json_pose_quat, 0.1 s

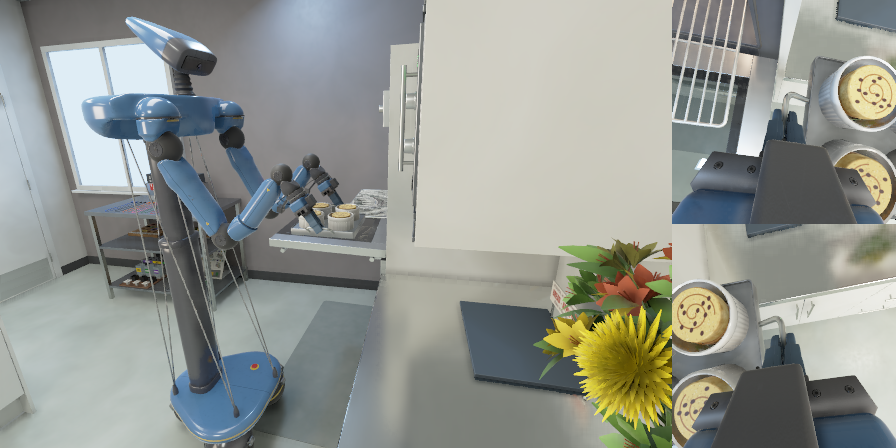R 589 -172 299, 56 0 -83, 1 -100 1, 8. L 590 142 301, 56 -1 -83, -1 -100 1, 8. Base. Camera 929 -1225 663, -24 92 -30, 97 25 -2
{"right": {"position": [0.589, -0.172, 0.299], "rotation": [0.001, 0.956, 0.005, 0.293], "gripper": 0.008}, "left": {"position": [0.590, 0.142, 0.301], "rotation": [0.005, 0.955, -0.004, 0.295], "gripper": 0.008}, "base": [0.000, 0.000, 0.000]}

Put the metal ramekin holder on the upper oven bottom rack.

{"right": {"position": [0.590, -0.175, 0.304], "rotation": [0.003, 0.955, 0.002, 0.297], "gripper": 0.000}, "left": {"position": [0.590, 0.141, 0.304], "rotation": [0.004, 0.955, -0.001, 0.297], "gripper": 0.000}, "base": [-0.005, 0.004, 0.002]}
